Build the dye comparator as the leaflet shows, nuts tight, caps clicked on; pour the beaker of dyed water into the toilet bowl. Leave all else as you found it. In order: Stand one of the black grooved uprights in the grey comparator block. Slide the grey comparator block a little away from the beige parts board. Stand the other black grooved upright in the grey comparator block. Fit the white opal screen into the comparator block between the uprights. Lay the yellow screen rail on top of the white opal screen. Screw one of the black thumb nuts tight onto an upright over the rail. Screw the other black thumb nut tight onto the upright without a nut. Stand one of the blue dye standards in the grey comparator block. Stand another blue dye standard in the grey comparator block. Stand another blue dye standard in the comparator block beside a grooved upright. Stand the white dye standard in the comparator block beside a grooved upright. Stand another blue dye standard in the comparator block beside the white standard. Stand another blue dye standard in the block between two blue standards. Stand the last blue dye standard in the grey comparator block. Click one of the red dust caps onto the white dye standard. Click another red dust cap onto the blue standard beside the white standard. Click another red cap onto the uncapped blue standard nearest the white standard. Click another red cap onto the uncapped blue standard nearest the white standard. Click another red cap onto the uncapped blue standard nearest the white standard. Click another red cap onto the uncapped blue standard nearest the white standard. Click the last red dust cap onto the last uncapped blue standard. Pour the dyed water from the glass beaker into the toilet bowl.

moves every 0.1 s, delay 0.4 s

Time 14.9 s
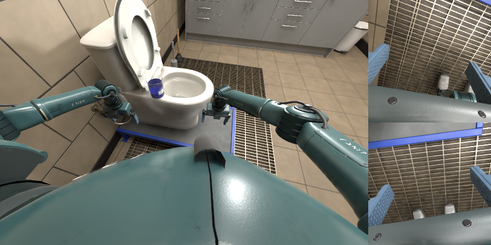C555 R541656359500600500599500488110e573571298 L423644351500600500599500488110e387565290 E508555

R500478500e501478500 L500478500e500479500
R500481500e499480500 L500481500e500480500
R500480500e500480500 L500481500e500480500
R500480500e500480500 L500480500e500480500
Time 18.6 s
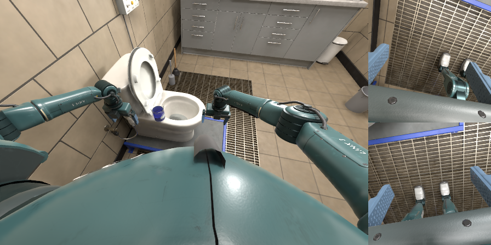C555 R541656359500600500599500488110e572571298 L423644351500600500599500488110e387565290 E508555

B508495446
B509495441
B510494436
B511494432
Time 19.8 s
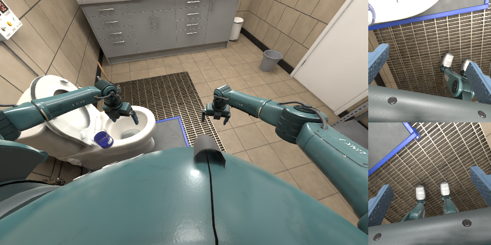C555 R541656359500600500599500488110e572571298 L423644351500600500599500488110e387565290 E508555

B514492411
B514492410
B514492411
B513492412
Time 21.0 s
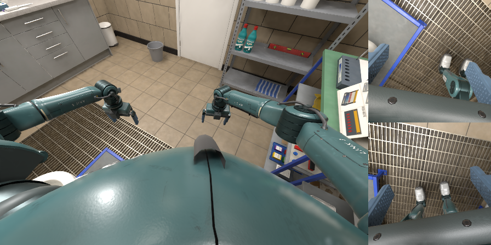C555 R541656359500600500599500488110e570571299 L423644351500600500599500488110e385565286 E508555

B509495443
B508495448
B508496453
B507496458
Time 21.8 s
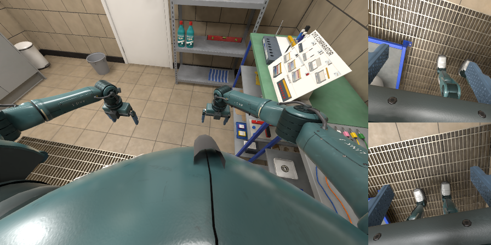C555 R541656359500600500599500488110e571571299 L423644351500600500599500488110e386565288 E508555

B502499490
hold
hold
hold
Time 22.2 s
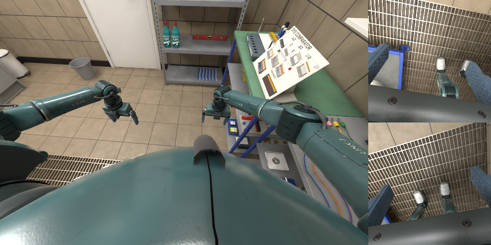C555 R541656359500600500599500488110e572571299 L423644351500600500599500488110e387565289 E508555

hold
hold
Re500504498
R499500499e499510495
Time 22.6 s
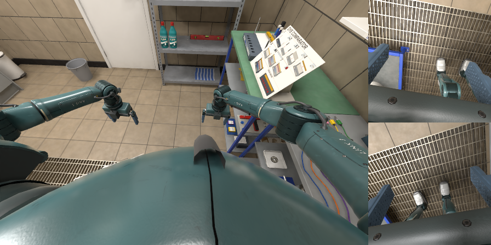C555 R541656359500600500599500488110e572571298 L423644351500600500599500488110e387565290 E508555

Re498514492
Re496515492
R499501500e495515492
Re494515492
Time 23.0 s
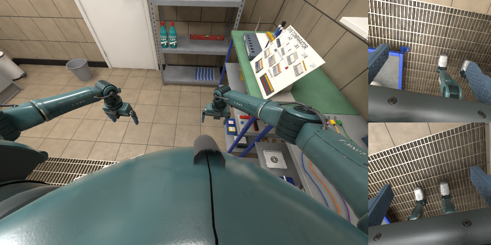C555 R541656359500600500599500488110e572572298 L423644351500600500599500488110e387565290 E508555

R499500500500499500500e492514492
Re491513492
R499501499e490512493
Re489511493
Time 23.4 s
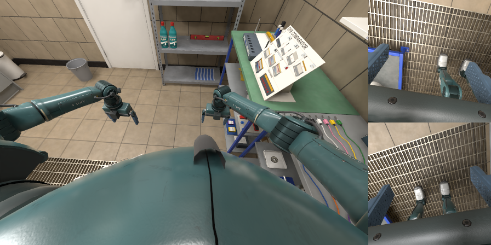C555 R541656359500600500599500487110e571577295 L423644351500600500599500488110e387565290 E508555

R499500500e488511493
R500500499e489511493
R504499492e501515486
R510497482502500500500
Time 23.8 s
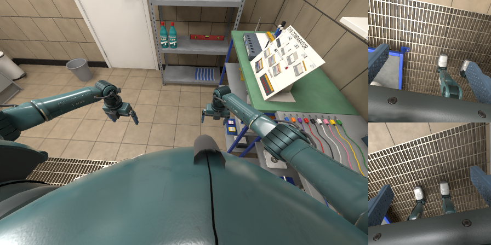C555 R541656359500600500599500488110e568583291 L423644351500600500599500488110e387565290 E508555

R517496471503500500500
R522495462504500500500
R525494457504500500500
R526493455504500500500e539516453
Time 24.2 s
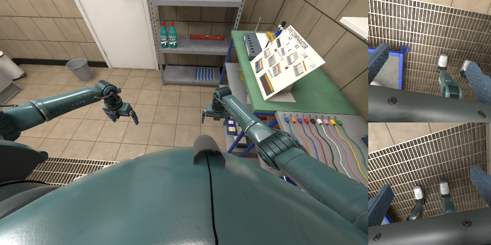C555 R542656357500600501599500488110e565588288 L423644351500600500599500488110e387565289 E508555

R526493454504500500500e536511451
R526494453504500500500e535506451
R527494453504500499500e536500451
R527494454504500499500e535494451
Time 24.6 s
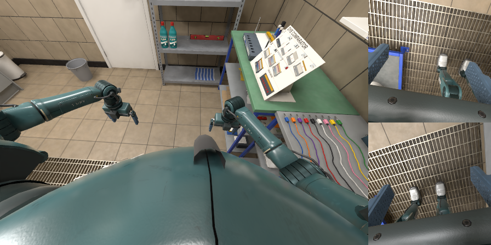C555 R552653342501600507599500488110e580597272 L423644351500600500599500488110e387565290 E508555

R527493454504500500500e534488450
R527493453504501500500e534482449
R528493453504501500500e533476450
R528493454504500500500e532469451
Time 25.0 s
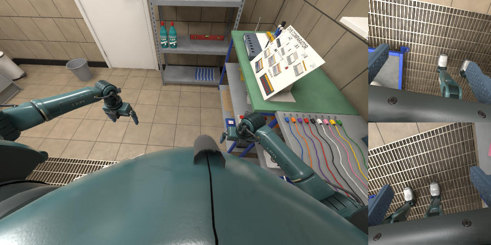C555 R563650323502599514599500488110e595600251 L423644351500600500599500488110e387565290 E508555

R528493454504500499500
R529493454504501499500
R526493459504501499500
R523494463503501499500e524446474
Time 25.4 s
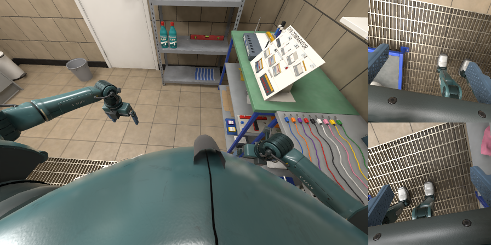C555 R575647304502598521599500487110e609593230 L423644351500600500599500488110e387565290 E508555

R521495467503501499500e519447482
R518495471503500500500e515450488
R514496474502500500500e507463485
R513497476502500500500e494481472
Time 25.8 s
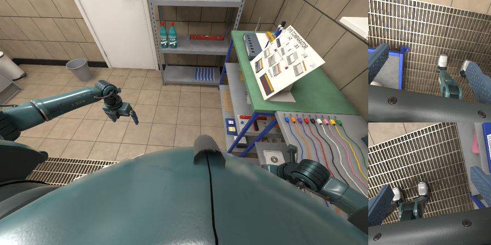C555 R585644286504596527599500487110e623574213 L423644351500600500599500488110e387565290 E508555

R513497477502500499500e479499452
R513497478502500499500e458519436
R512497480502500499500e445527434
R508498486e459519458
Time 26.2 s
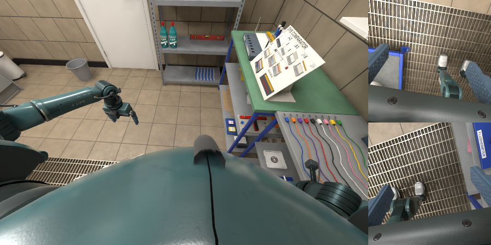C555 R592642275503595531599501487110e629554206 L423644351500600500599500488110e387565290 E508555

Re482508484
hold
hold
hold
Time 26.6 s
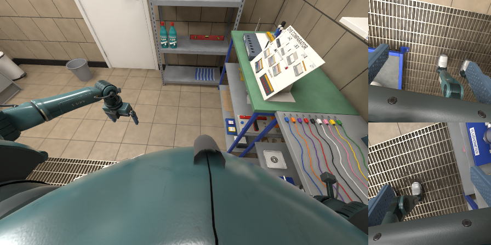C555 R597641267504594534599500487110e614559183 L423644351500600500599500488110e387565290 E508555

B503502497
B509506491
B517512484
R499500501 B525516477
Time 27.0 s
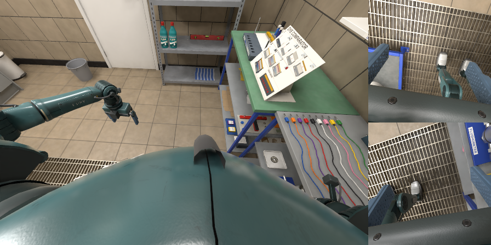C555 R598641266505594534599500488110e610561179 L423644351500600500599500488110e387565290 E508555

B532521470
B538524464
B543528459
B548531455
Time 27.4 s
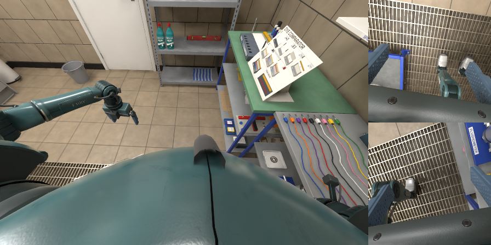C555 R598641266505594534599500488110e611561179 L423644351500600500599500488110e387565288 E508555

B552533451
B555534448
B557535446
B558536445
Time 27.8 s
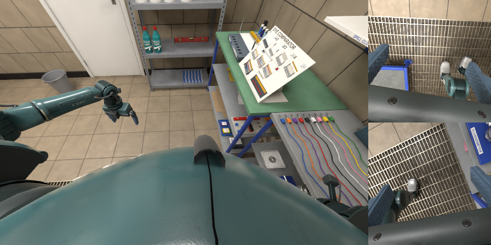C555 R597641266505594534599500488110e612561178 L423644351500600500599500488110e388565285 E508555

B558536446
B556535447
B554534449
B551532452
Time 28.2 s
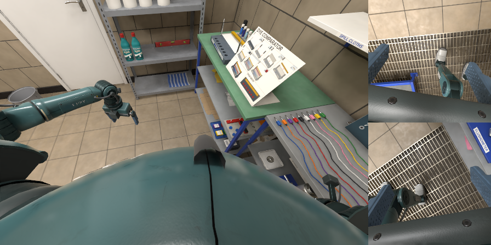C555 R597641266505594534599500488110e612561178 L423644351500600500599500488110e388565284 E508555

B546529457
B541526461
B535522466
B528518473
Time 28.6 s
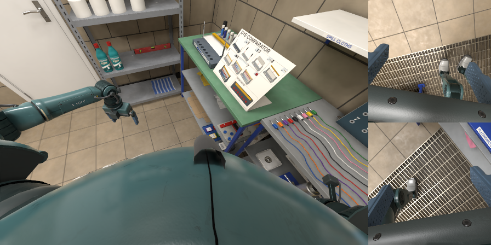C555 R598640266505594534599500488110e612561178 L423644351500600500599500488110e388565285 E508555

B522514480
B514510486
B507505493
hold
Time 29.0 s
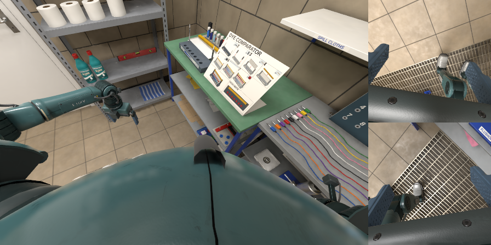C555 R598640266505594534599499488110e611561178 L423644351500600500599500488110e388565287 E508555

B501502499
B502505496
B503509493
B504511492
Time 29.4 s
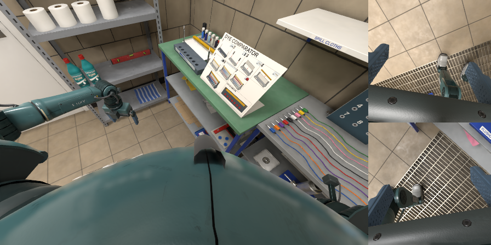C555 R598640266505594534599499488110e610561179 L423644351500600500599500488110e388565289 E508555

B505513490
B507515488
B508517486
B509519485
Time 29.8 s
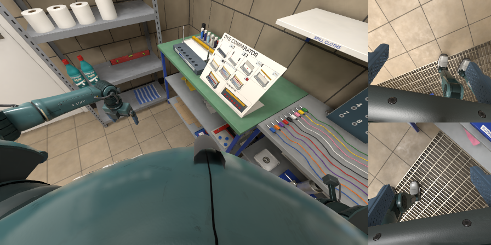C555 R597641266505594534599500488110e610561179 L423644351500600500599500488110e388565289 E508555

B509521484
B510523482
B511525480
B512527478
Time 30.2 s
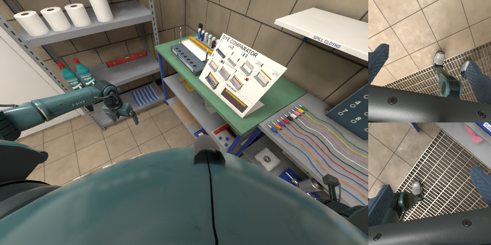C555 R597641266505594534599500488110e611561179 L423644351500600500599500488110e388565288 E508555

B512529477
B513531476
B514532475
B515533474
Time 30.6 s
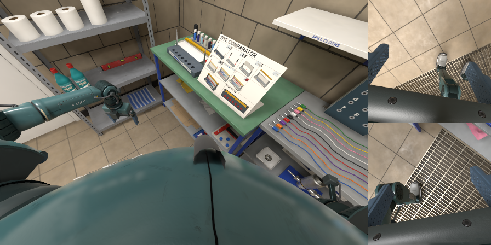C555 R597641266505594534599500488110e611561179 L423644351500600500599500488110e388565288 E508555

B515535472
B516536471
B517538470
B517538470
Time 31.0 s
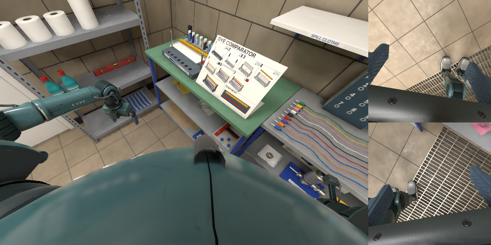C555 R598640266505594534599500488110e610561179 L423644351500600500599500488110e387565290 E508555

B517539469
B518540468
B518541467
B518541467
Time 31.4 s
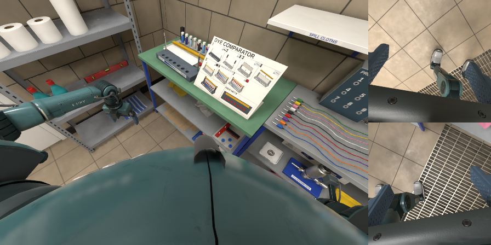C555 R597641266505594534599500488110e612561179 L423644351500600500599500488110e389565287 E508555

B519542467
B519542467
B519542467
B518541467
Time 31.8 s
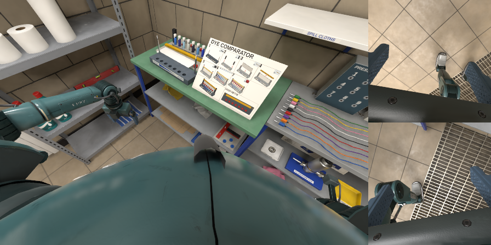C555 R598640266505594534599500488110e612561179 L423644351500600500599500488110e389565287 E508555

B518541467
B518541467
B519541467
B518540468
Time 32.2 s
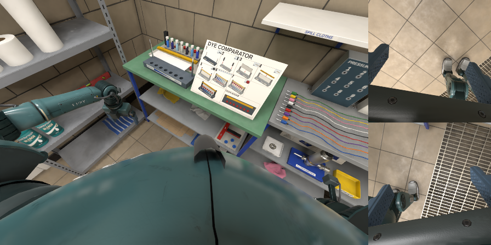C555 R598640266505594534599500488110e612561179 L423644351500600500599500488110e389565287 E508555

B518540469
B517539469
B517538470
B516536471
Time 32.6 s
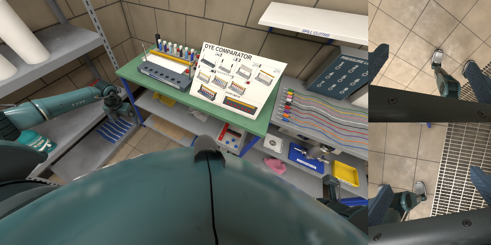C555 R598640266505594534599500488110e612561179 L423644351500600500599500488110e389565287 E508555

B516535472
B515534473
B514533474
B513531475
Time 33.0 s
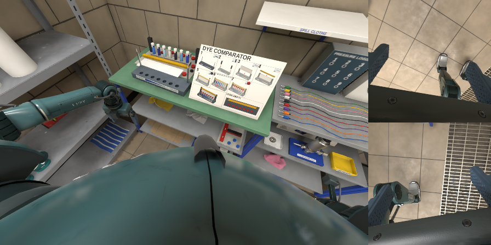C555 R598640266505594534599500488110e612561179 L423644351500600500599500488110e389565287 E508555

B513530476
B512528478
B511526480
B511524481
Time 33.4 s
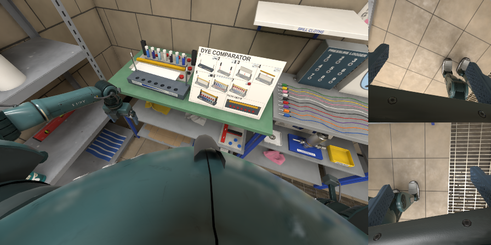C555 R598640266505594534599500488110e612561179 L423644351500600500599500488110e389565288 E508555

B510522483
B509520484
B507518486
B506515488
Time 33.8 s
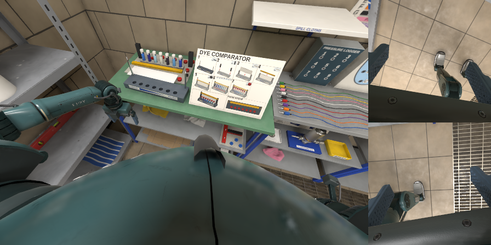C555 R598640266505594534599500488110e611561179 L423644351500600500599500488110e388565288 E508555

B505513490
B505511491
B504509493
B503506495
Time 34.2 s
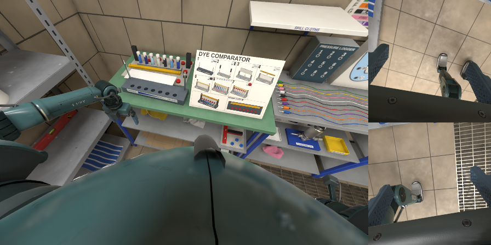C555 R598640266505594534599500488110e611561179 L423644351500600500599500488110e388565289 E508555

B501504497
hold
hold
hold
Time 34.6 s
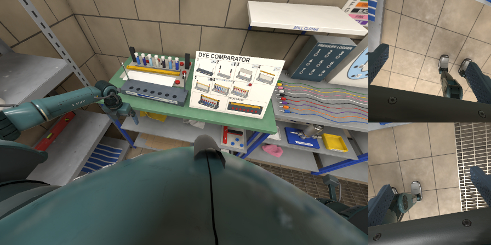C555 R598640266505594534599500488110e610561179 L423644351500600500599500488110e387565290 E508555

hold
E501497
E509481
E521457
E530439
